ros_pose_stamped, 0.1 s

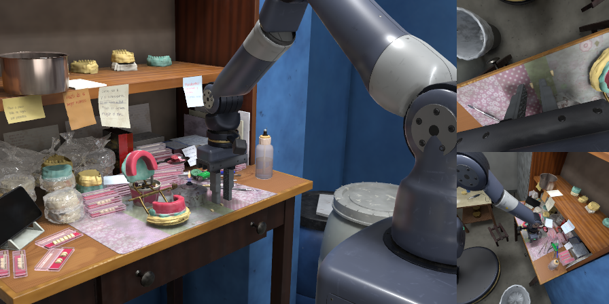R 592 -102 25, 0 0 -100, 6 100 0, 23. Camera -178 684 444, 66 -70 -28, -72 -69 1
pose: {position: {x: 0.5917, y: -0.1022, z: 0.0249}, orientation: {x: -0.031, y: -1.000, z: 0.001, w: 0.000}}
gripper: {position: 0.0234}

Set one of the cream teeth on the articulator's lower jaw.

pose: {position: {x: 0.5921, y: -0.1036, z: 0.0231}, orientation: {x: -0.031, y: -1.000, z: 0.001, w: 0.000}}
gripper: {position: 0.0201}
